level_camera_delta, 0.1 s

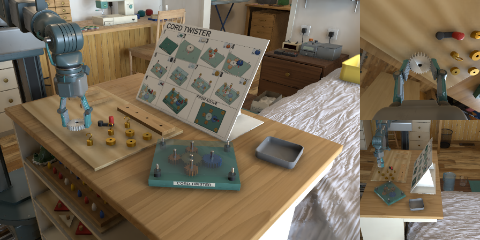R -279 381 748, 0 100 0, 100 0 -6, 49. Base. Camera 430, 1 44 90, 100 -2 0

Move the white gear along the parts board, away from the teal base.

R499524501500500500517 B500500500
